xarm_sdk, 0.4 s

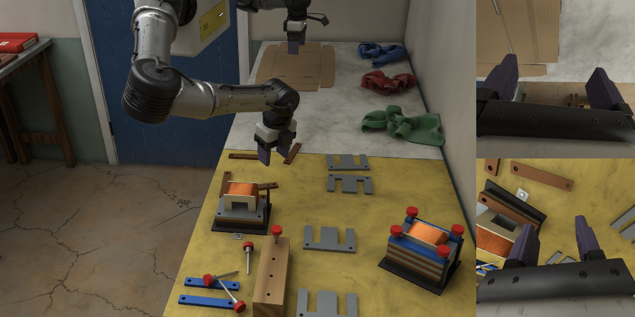R 364 -320 132, -11 8 -99, 57 82 0, 50. L 262 364 178, 0 0 -100, 0 -100 0, 94. Base. Camera 649 -1330 793, -30 79 -54, 94 33 -4
right.set_servo_cartesian([363.7, -319.7, 131.8, 179.8, -8.0, 145.1])
right.set_gripper_position(456)
left.set_servo_cartesian([262.4, 364.2, 178.4, -180.0, 0.1, 0.0])
left.set_gripper_position(850)
base.move(0.0, 0.0, 0.0)

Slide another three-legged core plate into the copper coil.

right.set_servo_cartesian([444.3, -268.2, 105.5, 179.4, -11.5, 125.7])
left.set_servo_cartesian([262.4, 364.3, 178.8, -180.0, 0.1, 0.0])
base.move(-0.1, 0.0, 0.0)
